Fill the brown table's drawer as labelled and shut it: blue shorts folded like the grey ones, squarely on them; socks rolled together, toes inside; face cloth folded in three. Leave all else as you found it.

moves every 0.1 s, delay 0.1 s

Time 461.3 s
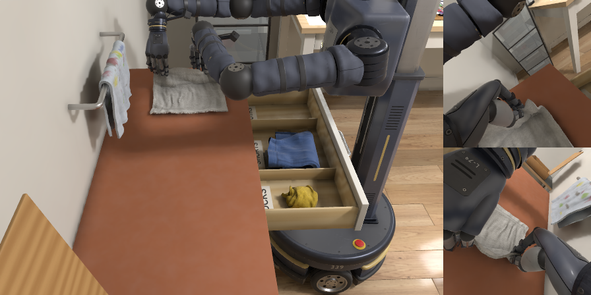C539 R452682582500600505506505400000t516539625i522552626m508551626r487547621l472549610e519643631 L488684590500600506510506401000t514463624i521449626m505450626r487453622l472451610e513638488

R500500499501500500500 L502495488503502500500
R500500499501500500500 L501496491502502500500
R500500500501500500500 L501498495
hold
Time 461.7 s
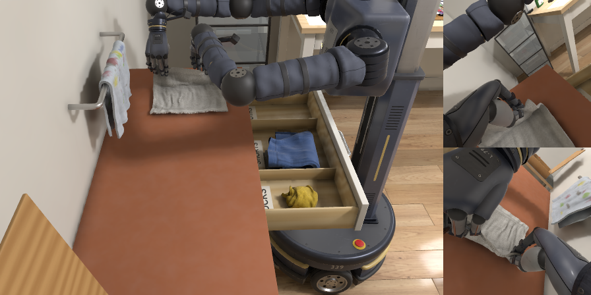C539 R452682581500600506506506400000t516539625i522552626m508551626r487547621l472549610e519642631 L489682585500599510508510401000t514463624i521449626m505450626r487453622l472451610e514638482

hold
L500500500
hold
R501500499 L500500499501500501500
R501500498 L501500498
R500501497501501500500 L501500495502501500500
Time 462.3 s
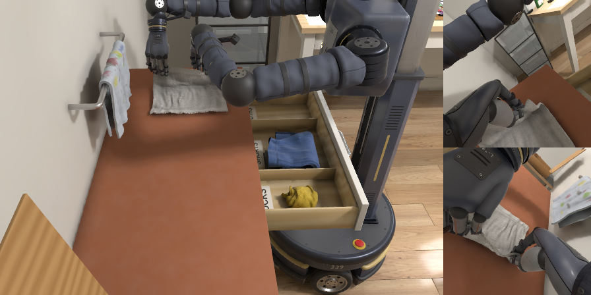C539 R452682581500600507506507400000t516539625i522552626m508551626r487547621l472549610e519642631 L489682585499599510507510401000t514463624i521449626m505450626r487453622l472451610e514638481

R500501494502501500500 L502501491505501500500
R500502491503500500500 L502502488507500500500
R500503489504500500500 L503503487508500500500
R500503490504501500500 L503504487508501500500
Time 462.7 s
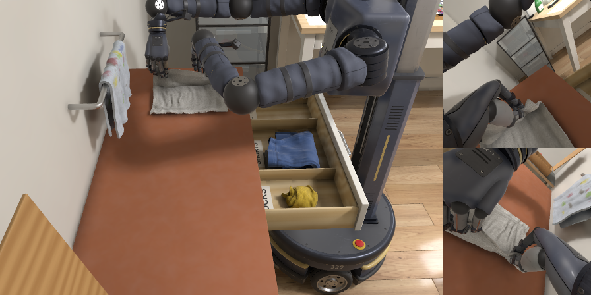C539 R452683579500600509505509401000t516539625i522552626m508551626r487547621l472549610e518642629 L490683582499599517507517402000t514463624i521449626m505450626r487453622l472451610e516641475

R501504490503501501500 L503505488508501500500
R501505491503500501500 L503505489508501500500
R501505492504500500500 L503506489508501500500
R500505492504501500500 L502506488509501500500
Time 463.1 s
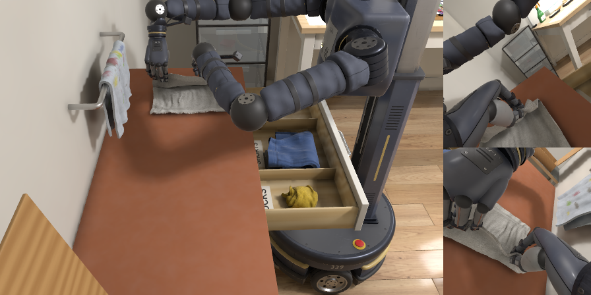C539 R452685574499599515504515401000t516539625i522552626m508551626r487547621l472549610e517642625 L491685577499595530505530405000t514462624i521449626m505450626r487453622l472451610e521649465

R500506491504501500500 L502507489509501500500
R500507492504500500500 L502507490509500501500
R501507493504500500500 L502509491509500501500
R501508493504500500500 L502510491509501500500
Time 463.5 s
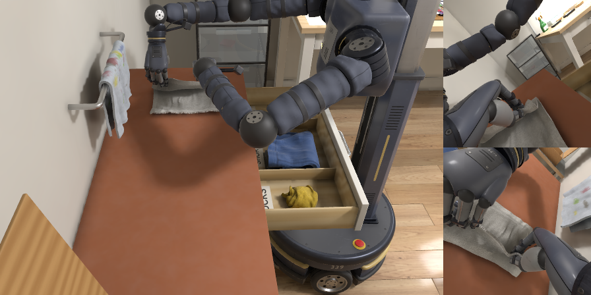C539 R452687571499598521504521402000t516539625i522552626m508551626r487547621l472549610e517642622 L492687573498591541504541409000t514462624i521449626m505450626r487453622l472451610e526656460

R501509493503500500500 L502510491509501500500
R500509494503500501500 L501510492508500500500
R500507496503500501500 L501508494506500500500
R501505498502500500500 L501505497504500500500
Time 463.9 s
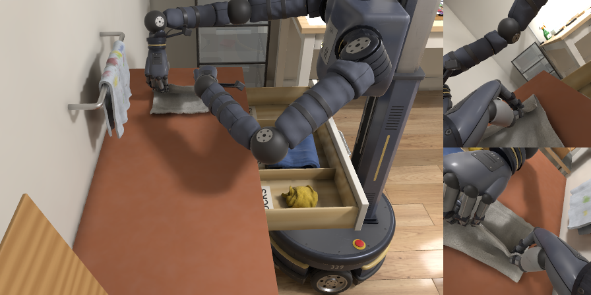C539 R452691569499597526503526403000t516539625i522552626m508551626r487547621l472549610e517643618 L493691569498585553503553415000t514462624i521449626m505450626r487453622l472451610e533665456

Le502502498
R500501500
L500500500
hold
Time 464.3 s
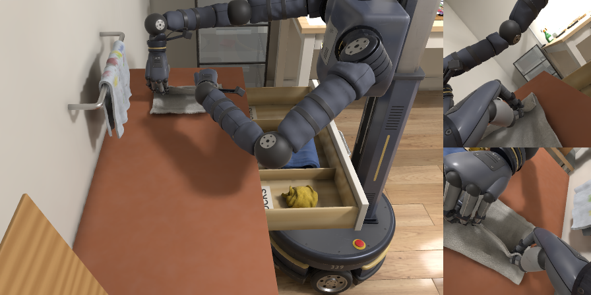C539 R453693568499596527503527404000t516539625i522552626m508551626r487547621l472549610e516643617 L493692569498583556503556417000t514462624i521449626m505450626r487453622l472451610e535667455

Rt505543475i497474487 Lt507459478i497525487r500500499
R500499499t503531484i498484493m497495496r499506501l499505500 L500500499t505471487i498514494m499505496r500494500l499494501
R500499498499500500500t500504496i499504499m497508499r500514501l498516501 L500499498499501500500t502496497i500495499m499489500r499484501l498486501
R500499496498500500500t499485499i499517500m498517500r499523501l500522500 L501498496497500500500t501515500i500481499m499482500r500477500l499478501
R500499494498500500500t499480500i499519500m498516500r500518500 L500497495496500500500t502519500i502480499m501485499r500482500l501483500
